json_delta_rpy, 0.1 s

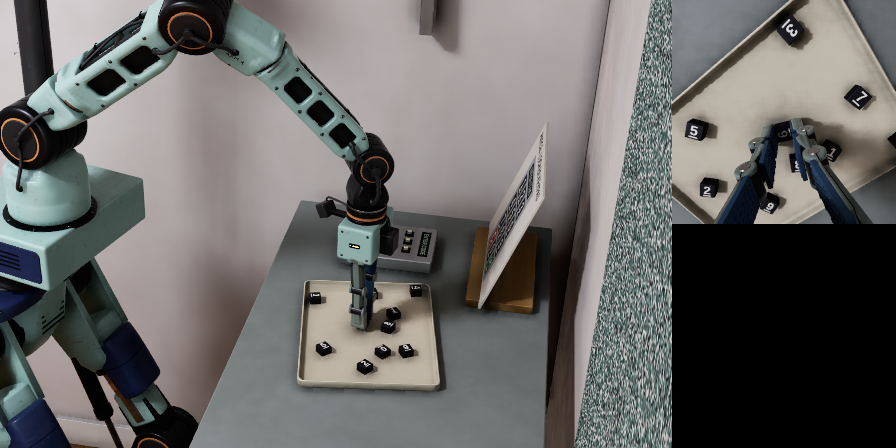R 515 170 32, 0 1 -100, -4 100 1, 18. Base. Camera 1106 -1253 1067, -36 79 -49, 90 43 3

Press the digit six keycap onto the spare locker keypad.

{"arm": {"grip": 0.00}}
